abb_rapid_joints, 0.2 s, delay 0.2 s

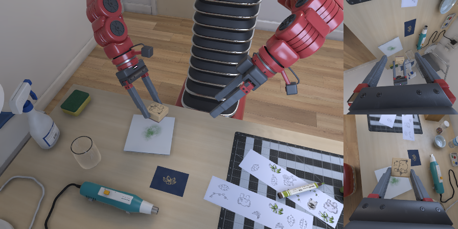R joints 48 31 -28 -7 46 -16 81, 726 -91 143, 30 53 -79, 95 -24 20, 51. L joints 42 18 -25 14 9 -34 -96, 720 91 213, 29 -57 -77, 94 1 34, 80. Torso joints 719. Camera 1146 116 689, -59 -21 -78, -30 95 -3
T_ROB_R: MoveAbsJ [48.2,31.2,-27.9,-7.4,46.3,-15.5,80.7], vmax, fine, tool0;
T_ROB_R: g_MoveTo 50.9;
T_ROB_L: MoveAbsJ [42.2,17.6,-24.5,13.7,9.4,-33.6,-96.4], vmax, fine, tool0;
T_ROB_L: g_MoveTo 79.9;
Set_torso [718.6];

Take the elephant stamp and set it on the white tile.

T_ROB_R: MoveAbsJ [39.4,29.5,-20.6,-9.5,46.0,-12.8,87.5], vmax, fine, tool0;
T_ROB_R: g_MoveTo 41.1;
T_ROB_L: MoveAbsJ [43.6,18.2,-23.5,13.2,12.4,-33.9,-97.6], vmax, fine, tool0;
